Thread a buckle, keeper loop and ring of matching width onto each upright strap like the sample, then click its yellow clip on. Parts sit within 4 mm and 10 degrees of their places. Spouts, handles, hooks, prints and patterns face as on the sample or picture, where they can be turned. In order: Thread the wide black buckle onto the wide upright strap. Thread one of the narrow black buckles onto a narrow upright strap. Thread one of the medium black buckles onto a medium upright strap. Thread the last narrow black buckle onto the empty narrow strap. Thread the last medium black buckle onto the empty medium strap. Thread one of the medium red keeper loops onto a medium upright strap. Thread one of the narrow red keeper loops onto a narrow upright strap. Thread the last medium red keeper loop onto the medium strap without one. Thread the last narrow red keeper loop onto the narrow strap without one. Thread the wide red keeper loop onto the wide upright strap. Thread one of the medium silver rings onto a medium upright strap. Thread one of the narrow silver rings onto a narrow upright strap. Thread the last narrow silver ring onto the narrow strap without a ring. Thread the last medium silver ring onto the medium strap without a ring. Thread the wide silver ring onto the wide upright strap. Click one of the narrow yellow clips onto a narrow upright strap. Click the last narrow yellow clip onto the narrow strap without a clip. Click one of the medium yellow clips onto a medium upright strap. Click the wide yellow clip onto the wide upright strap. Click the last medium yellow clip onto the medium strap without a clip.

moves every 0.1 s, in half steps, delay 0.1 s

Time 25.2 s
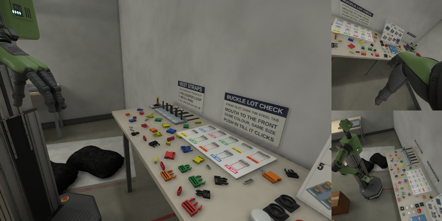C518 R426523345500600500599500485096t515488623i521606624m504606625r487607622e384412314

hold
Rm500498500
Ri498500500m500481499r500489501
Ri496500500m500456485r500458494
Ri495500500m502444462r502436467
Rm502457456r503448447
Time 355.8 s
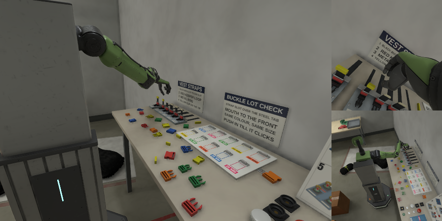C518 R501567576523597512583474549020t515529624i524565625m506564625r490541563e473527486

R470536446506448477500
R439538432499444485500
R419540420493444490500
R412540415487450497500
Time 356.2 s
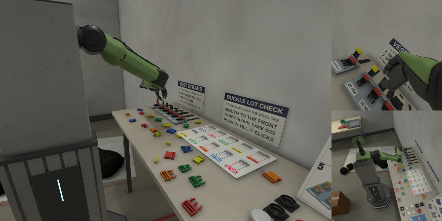C518 R493575563530592526552461576020t515529624i524564625m506564625r490540566e491524466

R411540413484456504500
R414538411482462505500
R419536407480468506500
R423532402479472508500
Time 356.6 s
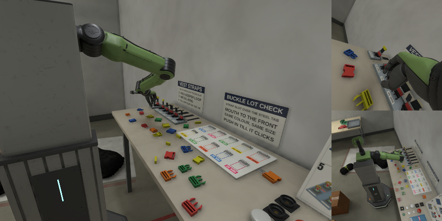C518 R474582544521595523525472593020t515529624i524564625m506564625r490540566e501510460

R428528398479474511500
R433524395476476510500
R438520397476478510500
R447514404478482509500
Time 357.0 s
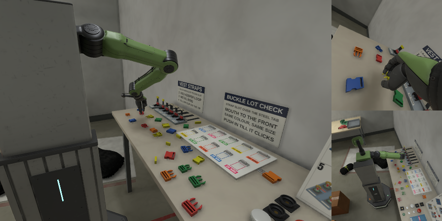C518 R457588521511599510507489599020t515529624i524564625m506564625r490540566e504502460

R459508420481486507500
R473504442485490505500
R484502463490494503500
R492500484
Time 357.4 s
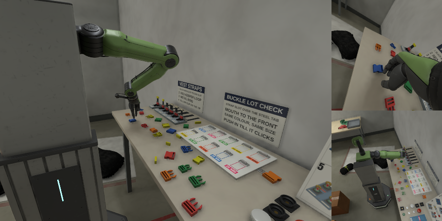C518 R449589505505600498497502600020t515529624i524564625m506564625r490540566e504496462

hold
hold
hold
B500500498
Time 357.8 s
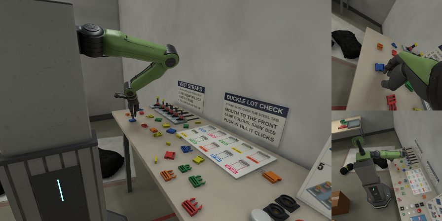C518 R448589503505600497496503600020t515529624i524564625m506564625r490540566e504496462

B499500491
B498500479
R502500499 B496500465
B495500454
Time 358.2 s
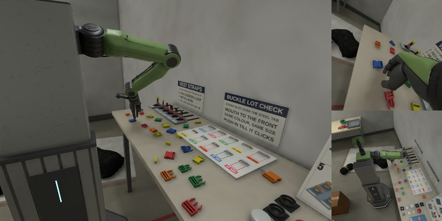C518 R453589501505600497501503600020t515529624i524564625m506564625r490540566e506496459

R501500497 B494500445
B494500438
R500500500 B493500431
R500500500 B493501427
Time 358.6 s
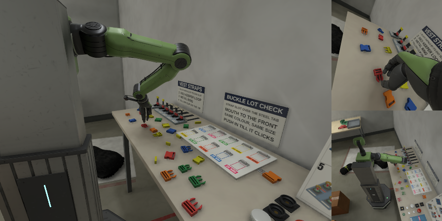C518 R472589486505600496519503598020t515529624i524564625m506564625r490540566e516496437

B493501425
B493501426
B493501429
B493501434
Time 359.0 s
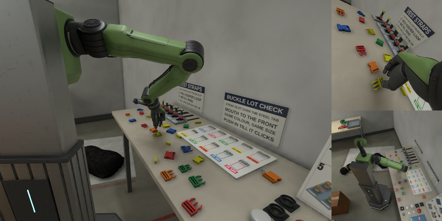C518 R492589463504600495541503591020t515529624i524564625m506564625r490540566e523496406

B494501441
B495501449
B497500459
B498500471
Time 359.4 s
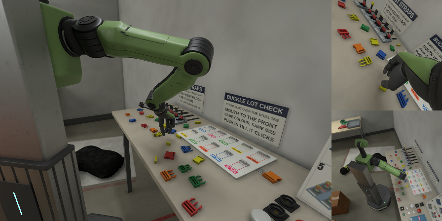C518 R503589443503600495556503583020t515529624i524564625m506564625r490540566e524496379

R499500503 B499500483
hold
hold
hold
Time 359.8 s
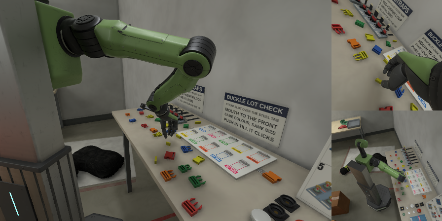C518 R505589438503600495559503580020t515529624i524564625m506564625r490540566e523496371

hold
hold
R500506500503500501500t500498500i500502500m500502500
R501514502504502503500
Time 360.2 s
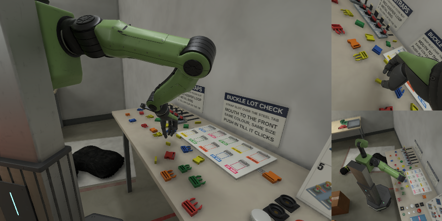C518 R505589439503600495559503581020t515529624i524564625m506564625r490540566e523496371

R502518499504502503500
R500520500504500503500
hold
hold
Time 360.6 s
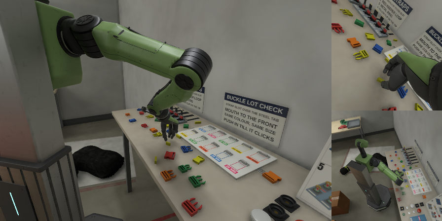C518 R506593438500600498560501580024t515527624i524566625m506566625r490540566e519504364

hold
hold
hold
R500506500501498502500
R498514501
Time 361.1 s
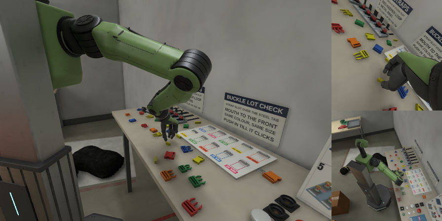C518 R506593439500600498560501580024t515527624i524566625m506566625r490540566e518505363

R500518500502498499500
R500518500503498501500
R499518498
R498516501
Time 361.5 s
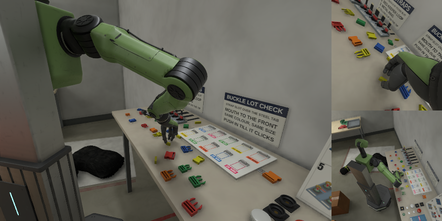C518 R505597439500600499558501581024t515527624i524566625m506566625r490540566e514510359

R498514501502500499500
R500512500
hold
hold
